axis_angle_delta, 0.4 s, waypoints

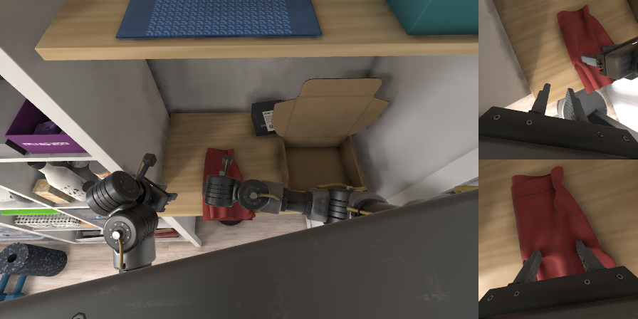R 430 -31 20, 41 -7 -91, -17 -98 0, 68. L 413 135 108, 29 -31 -91, -73 -69 0, 32. Base. Head -13 60. Camera 134 -16 740, 47 -11 -87, -22 -98 0

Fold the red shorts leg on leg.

right position: 0.3 0.0 2.9; rotation: 0.03 -0.18 0.98 0.4
left position: 0.0 0.0 0.0
base: 0.0 0.0 0.0
head: 0.1 0.0
